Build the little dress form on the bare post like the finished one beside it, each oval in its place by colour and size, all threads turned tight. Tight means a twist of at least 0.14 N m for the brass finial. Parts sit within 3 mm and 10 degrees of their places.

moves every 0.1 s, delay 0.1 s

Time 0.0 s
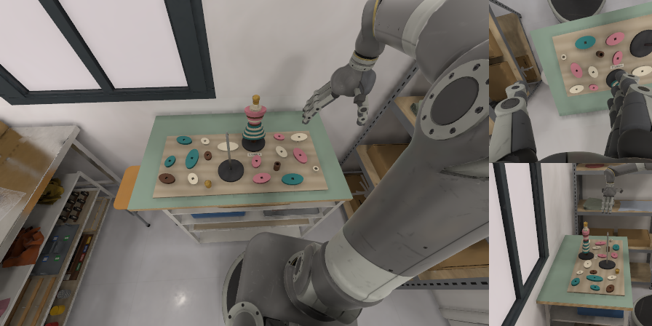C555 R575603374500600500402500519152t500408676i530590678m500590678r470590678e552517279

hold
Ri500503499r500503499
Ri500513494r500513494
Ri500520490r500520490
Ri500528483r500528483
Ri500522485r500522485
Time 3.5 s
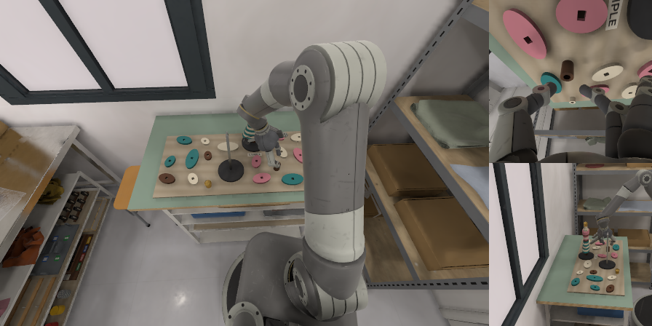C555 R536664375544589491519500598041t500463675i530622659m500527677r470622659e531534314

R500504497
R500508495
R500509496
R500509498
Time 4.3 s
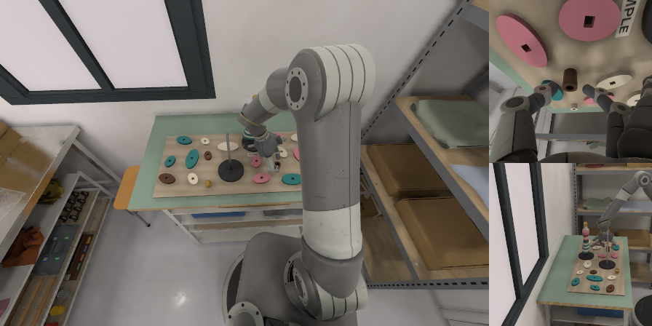C555 R536673373544589491519501598043t500466676i530625657m500532678r470625657e530538318

R500504499t500508500m500493500
Rt500504499i500498502m500495499r500498502
Rt500506498i500494505m500492497r500494505
Rt500507497i500493506m500488496r500493506
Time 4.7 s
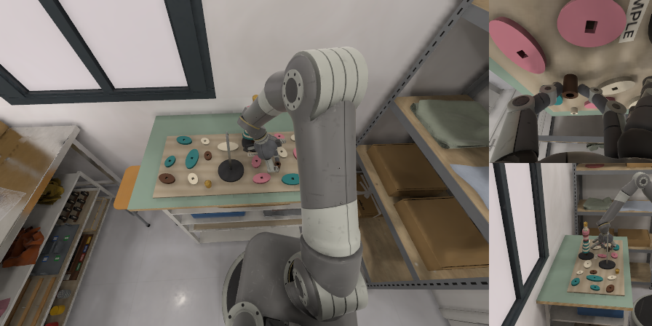C555 R536674373544589491519500598026t500474676i530624658m500523678r470624658e530538319

Ri500492506m500489496r500492506
Rt500507498i500492506m500489497r500492506
Ri500492506r500492506
R500495500i500492505r500492505
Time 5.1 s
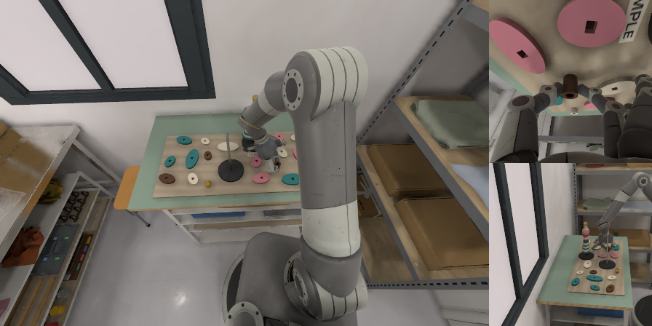C555 R536674373544589491519500598024t500475675i530615664m500522677r470615664e530538319

R499488500500501500500i500492505r500492505
R497477498500504500500i500492505r500492505
R494466497500506500500i500492505r500492505
R488455496500509500500i500492505r500492505
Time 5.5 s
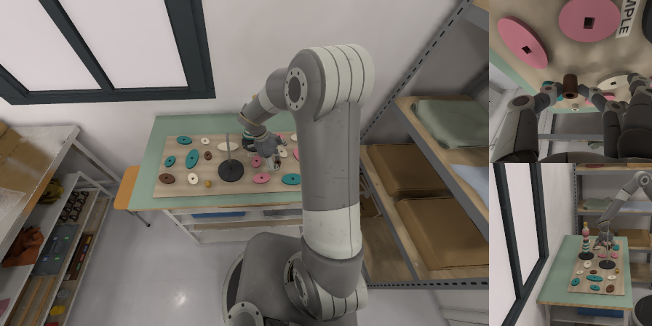C555 R535667372544589489523500597024t500475676i530605671m500522678r470605671e530534314

R483448495500512499500i500493504r500493504
R479447494500513499500
R476447494499513500500
R472449494499512500500
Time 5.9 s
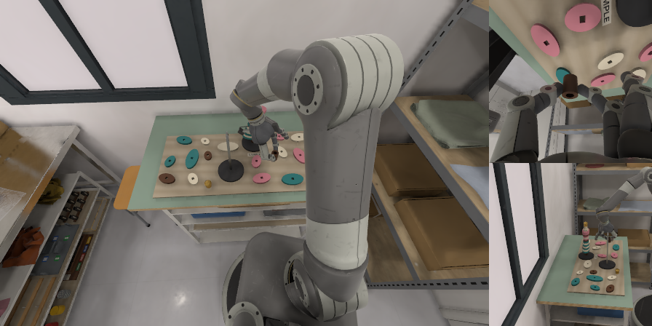C555 R529647370542589484537499593024t500475676i530598676m500522678r470598676e530529306

R469451495499511500500
R465453496499509499500
R462455498499507499500
R459458500499504500500
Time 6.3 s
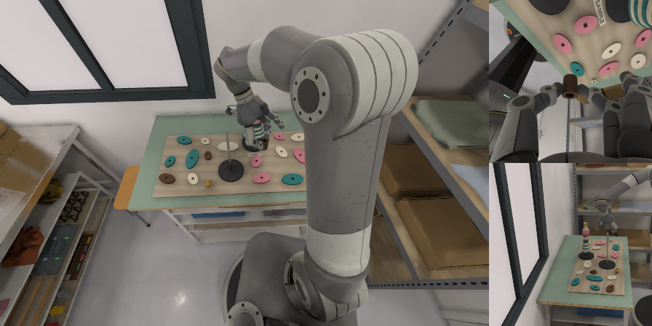C555 R515625368539589477552499586024t500475676i530597676m500522678r470597676e528526301

R458460502
R456464504499494500500
R454471506499487499500
R461484504499481499500
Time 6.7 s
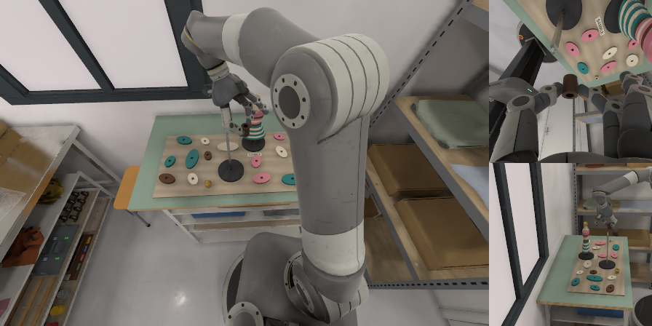C555 R496607369538590477551500586024t500475676i530597676m500522678r470597676e521528302

R471496502500477500500
R483502500500481500500
R490505499500488500500
R495505501
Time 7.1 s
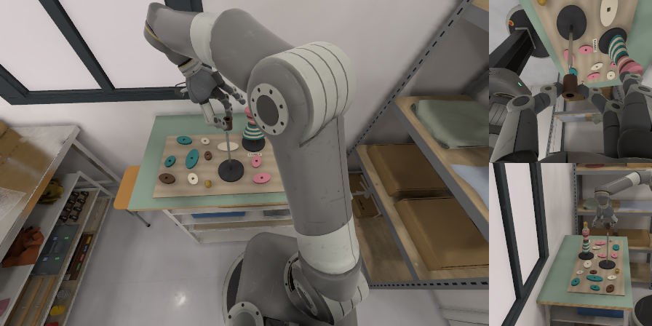C555 R483603370544589490522500598024t500475676i530597676m500522678r470597676e515530302

hold
hold
hold
hold
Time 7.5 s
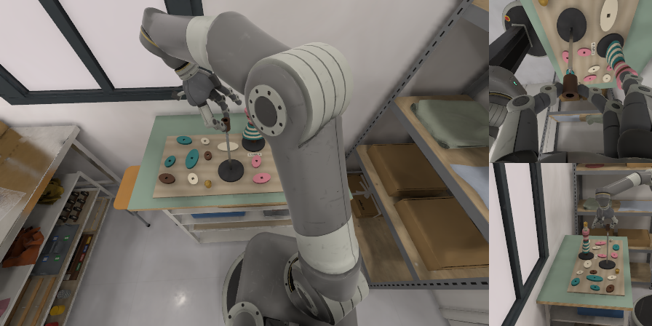C555 R482604370544589491520500598024t500475676i530597676m500522678r470597676e515530302

R500505499
R499510499
R499512499
R500511500500499500500
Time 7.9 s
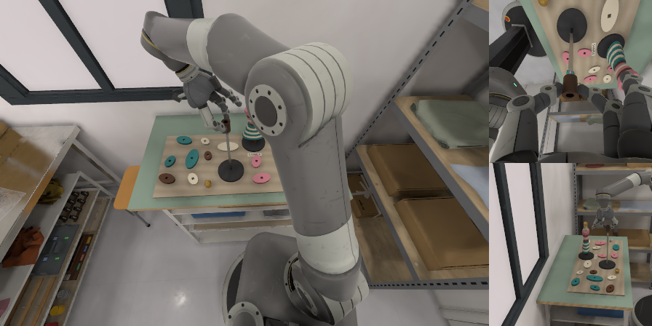C555 R482607370544589491520500598024t500475676i530597676m500522678r470597676e515530302

R500509500
R500508500
R500509499
R500509499
